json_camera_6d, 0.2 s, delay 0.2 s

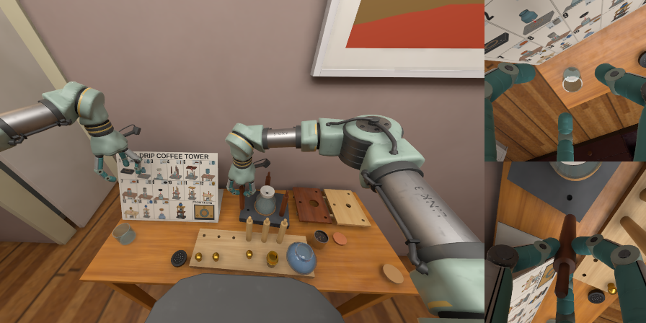R -1 110 611, 0 71 70, -17 69 -70, 16, tips 0 -15 146, 14 8 146, -14 8 146. L -407 31 564, 0 78 62, 100 2 -3, 69, tips 0 42 146, 37 -22 146, -37 -21 147. Base. Camera 645, 0 -78 -62
{"right": {"position": [-0.001, 0.110, 0.611], "rotation": [0.986, 0.120, -0.115, -0.166, 0.692, -0.703], "gripper": 0.016, "thumb": [0.000, -0.015, 0.146], "index": [0.014, 0.008, 0.146], "middle": [-0.014, 0.008, 0.146]}, "left": {"position": [-0.407, 0.031, 0.564], "rotation": [0.033, -0.624, 0.781, 0.999, 0.020, -0.026], "gripper": 0.069, "thumb": [0.000, 0.042, 0.146], "index": [0.037, -0.022, 0.146], "middle": [-0.037, -0.021, 0.147]}, "base": [0.000, 0.000, 0.000]}

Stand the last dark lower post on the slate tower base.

{"right": {"position": [0.026, 0.110, 0.632], "rotation": [0.986, 0.118, -0.116, -0.166, 0.693, -0.702], "gripper": 0.001, "thumb": [0.000, 0.005, 0.135], "index": [-0.010, -0.006, 0.129], "middle": [0.010, -0.006, 0.129]}, "left": {"position": [-0.407, 0.031, 0.564], "rotation": [0.033, -0.624, 0.781, 0.999, 0.021, -0.025], "gripper": 0.069, "thumb": [0.000, 0.043, 0.146], "index": [0.037, -0.021, 0.146], "middle": [-0.037, -0.021, 0.147]}, "base": [0.000, 0.000, 0.000]}
